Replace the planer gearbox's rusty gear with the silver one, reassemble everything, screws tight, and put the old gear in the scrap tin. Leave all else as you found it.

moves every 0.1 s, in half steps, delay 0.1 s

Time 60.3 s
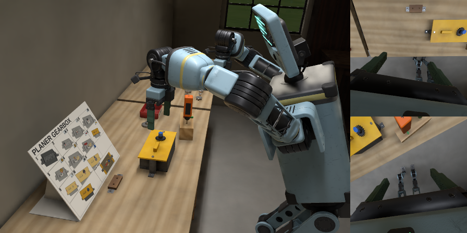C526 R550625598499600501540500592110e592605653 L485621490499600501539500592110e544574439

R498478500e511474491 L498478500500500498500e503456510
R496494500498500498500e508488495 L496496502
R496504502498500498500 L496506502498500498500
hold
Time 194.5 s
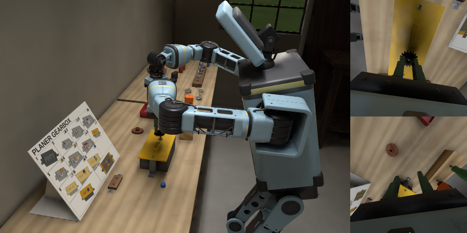C526 R474661620501600500581500559047e539603658 L484672562500600500401500517020e498614486

R450536504500538502500
R456540503500538500500
R458542503500538500500
R460550503500538502500
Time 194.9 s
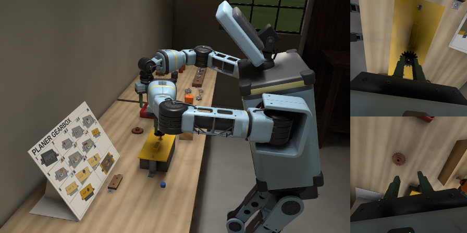C526 R464668620501600500593500536047e534607652 L484672562500600500401500517020e498614486

R462558502500538502500
R468562501500538502500
R474564502500536500500
R482562503500534500500
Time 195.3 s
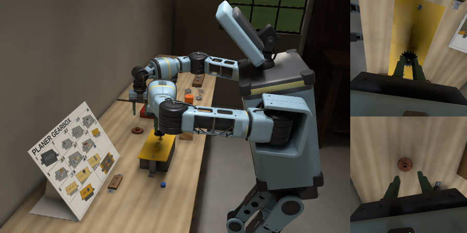C526 R456681621500600500600500508047e528614645 L484672562500600500401500517020e498614486

R490556500500530502500
R496540499500520502500
R498522500500512500500
R500510502
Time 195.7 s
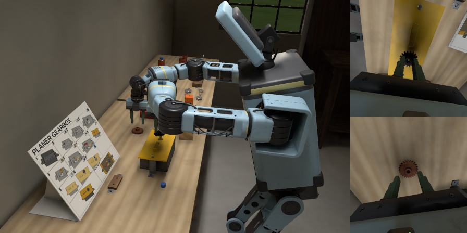C526 R453693621500600500599500485047e526621640 L484672562500600500401500517020e498614486

hold
R500500500
hold
hold
L502500510
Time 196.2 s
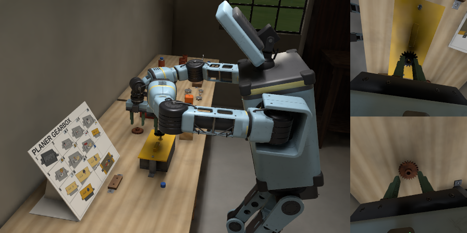C526 R453694621500600500599500484047e526621640 L484672562500600500401500517020e498614486

L504500522
L506502534
L506504536
L504508524
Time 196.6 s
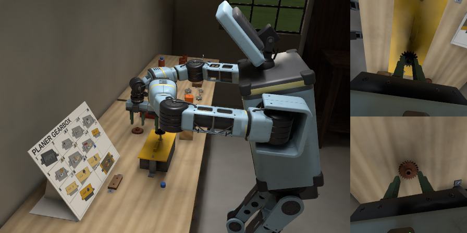C526 R453694621500600500599500484047e526621640 L485673568500600500401500517020e498615492

L500510510
L498514502502498500500
L500518500
L500520500500500500500
